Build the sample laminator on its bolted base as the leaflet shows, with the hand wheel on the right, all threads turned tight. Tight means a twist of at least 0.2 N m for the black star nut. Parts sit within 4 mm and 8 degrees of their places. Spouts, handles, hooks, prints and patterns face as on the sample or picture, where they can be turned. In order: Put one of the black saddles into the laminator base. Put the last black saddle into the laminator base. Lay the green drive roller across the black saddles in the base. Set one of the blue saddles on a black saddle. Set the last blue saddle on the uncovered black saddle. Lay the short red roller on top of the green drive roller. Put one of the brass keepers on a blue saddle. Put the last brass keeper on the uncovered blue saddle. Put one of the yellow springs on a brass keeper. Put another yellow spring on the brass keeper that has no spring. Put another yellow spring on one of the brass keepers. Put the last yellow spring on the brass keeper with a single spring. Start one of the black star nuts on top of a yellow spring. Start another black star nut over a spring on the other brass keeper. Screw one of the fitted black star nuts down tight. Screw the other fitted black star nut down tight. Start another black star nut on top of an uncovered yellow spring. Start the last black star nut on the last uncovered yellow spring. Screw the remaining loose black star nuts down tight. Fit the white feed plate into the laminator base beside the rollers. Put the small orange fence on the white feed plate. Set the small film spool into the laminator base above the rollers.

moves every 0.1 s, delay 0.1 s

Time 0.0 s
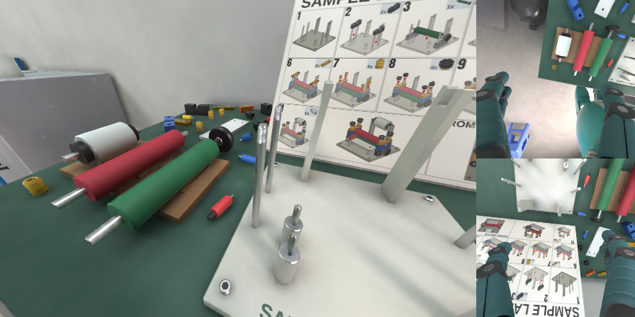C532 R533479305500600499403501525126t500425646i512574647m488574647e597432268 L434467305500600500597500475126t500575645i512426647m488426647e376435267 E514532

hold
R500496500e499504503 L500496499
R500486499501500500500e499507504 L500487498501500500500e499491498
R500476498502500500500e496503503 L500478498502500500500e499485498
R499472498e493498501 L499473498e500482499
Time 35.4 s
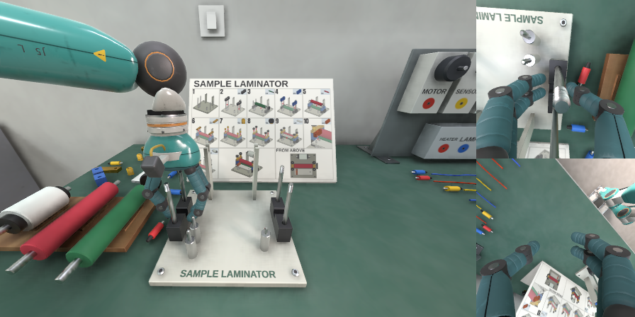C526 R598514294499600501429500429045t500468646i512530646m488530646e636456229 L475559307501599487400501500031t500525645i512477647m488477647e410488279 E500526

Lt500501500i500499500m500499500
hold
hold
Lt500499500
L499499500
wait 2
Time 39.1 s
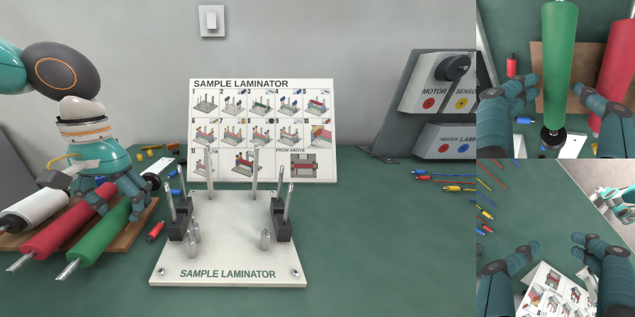C526 R598514294499600501429500429045t500468646i512530646m488530646e636456229 L445561309500600500400500504046t500533645i512469646m488469647e387484265 E500526

Lt500496500i500505500m500505500
L500501500t500496500i500505500m500505500
L500501500t500496500i500505500m500505500
Lt500496500i500505500m500505500
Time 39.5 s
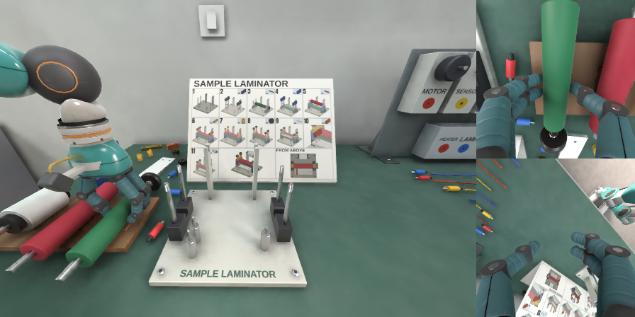C526 R598514294499600501429500429045t500468646i512530646m488530646e636456229 L445561309500600500400500504037t500528645i512474646m488474646e387485265 E500526

Lt500501500i500501500m500501500
Lt500488496i500509497m500509497
Lt500475491i500518494m500518494
Lt500466485i500525490m500525490
Lt500468485
L500500500t500468485i500526490m500526490
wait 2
L500496500
L500489500
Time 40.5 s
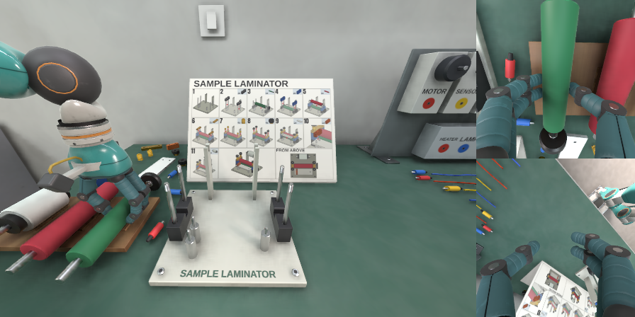C526 R598514294499600501429500429045t500468646i512530646m488530646e636456229 L445562309500600500400500504031t500525645i512476646m488477646e387485265 E500526

L500478501
L501471501
L501473500
L500480500
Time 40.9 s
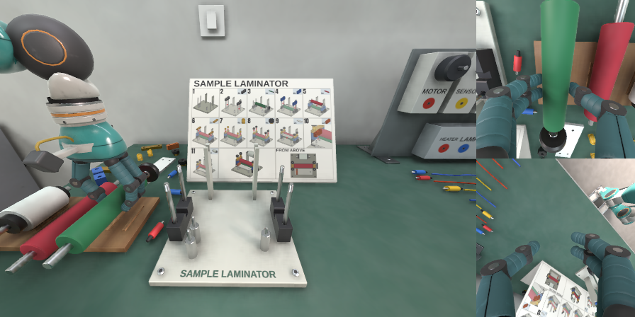C526 R598514294499600501429500429045t500468646i512530646m488530646e636456229 L445553309500600500400500504031t500525645i512476646m488476646e386481264 E500526

L500489500
hold
hold
hold
hold
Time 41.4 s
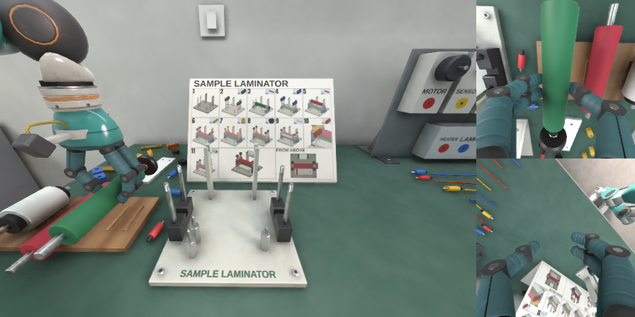C526 R598514294499600501429500429045t500468646i512530646m488530646e636456229 L445549309500600500400500504031t500525645i512476646m488476646e386479264 E500526

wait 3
L503492500501504500500e501494501
L507484499501508500500e502490503
L512471500500515500500e505486505
L516461500500523500500e508483507
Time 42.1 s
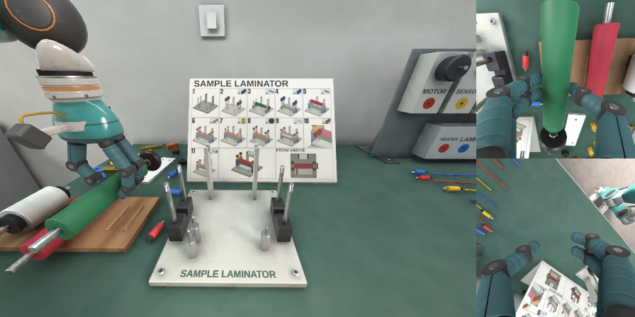C526 R598514294499600501429500429045t500468646i512530646m488530646e636456229 L447545308500600500401500513031t500525645i512476646m488477646e386477265 E500526

L520451500501528500500e510478508
L522450499500530500500e512479510
L525453499500531500500e516481512
L530461499500531500500e520485514
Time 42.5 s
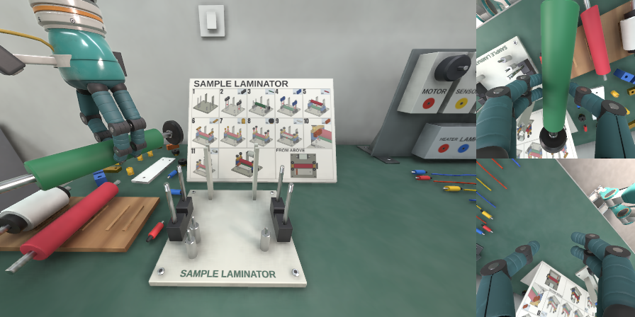C526 R598514294499600501429500429045t500468646i512530646m488530646e636456229 L455525308500600501415500553031t500525645i512476646m488477646e391469268 E500526

L539477498500531500500e527492518
L546491498500531500500e534499522
L552501498500531499500e539504523
L554506498501531499500e542507521
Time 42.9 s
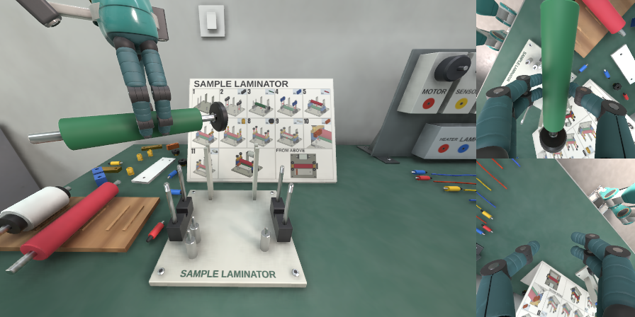C526 R598514294499600501429500429045t500468646i512530646m488530646e636456229 L473517307500600500449500586031t500525645i512476646m488477646e402465276 E500526

L554508497501530499500e544507518
L551510497501528499500e544507515
L541515498500523500500e536509511
L529519498500517500500e526511507
